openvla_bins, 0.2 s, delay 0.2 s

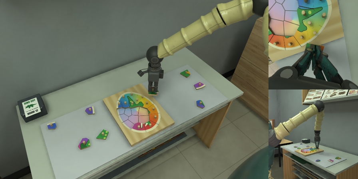R 104 -5 1177, 2 69 72, 13 -72 68, 5. Camera 944, -2 -69 -72

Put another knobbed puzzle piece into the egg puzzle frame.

117 150 108 130 180 182 16
